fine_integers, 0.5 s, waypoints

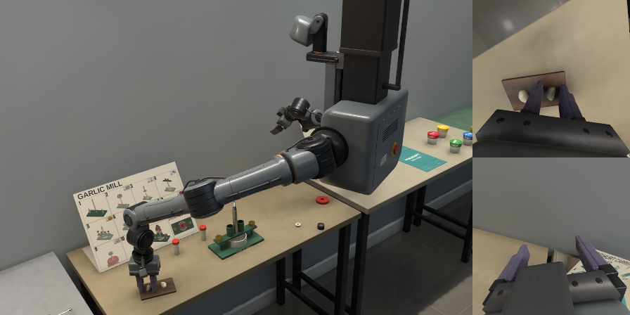R 514 -337 1140, 71 -40 -58, -3 -84 54, 94. L 500 540 840, 0 1 -100, 82 57 0, 33. Base. Camera -520 1369 1919, 54 -72 -43, -81 -58 -4
51396,-33748,114009,23888,2521,10021,9400,49996,53978,84025,-14485,-27835,-74,3266,0,0,0

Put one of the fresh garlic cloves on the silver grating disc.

51394,-33741,114007,23889,2521,10021,9400,49992,54004,84043,-14527,-27821,-43,1266,-1,-11,0
